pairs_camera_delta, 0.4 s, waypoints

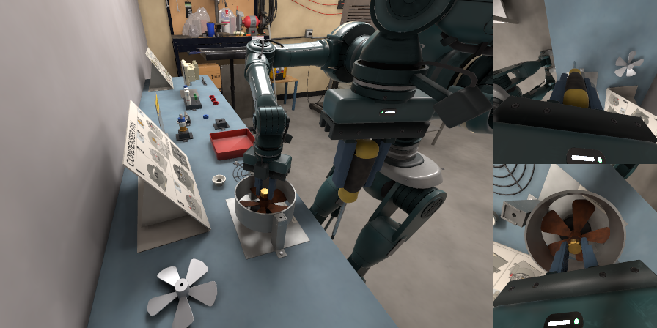R 51 77 608, 0 83 56, 90 25 -36, 24. L 153 19 321, 1 83 56, -100 3 -3, 29. Base. Camera 508, 0 -83 -56

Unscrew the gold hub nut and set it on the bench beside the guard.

R: position x=-2 y=-58 z=-36 rotation rx=-0.2 ry=+15.3 rz=+10.4 grip=-24 | L: position x=+0 y=+0 z=+0 grip=-29 | base forward=+0 left=+0 turn_left=+0.0
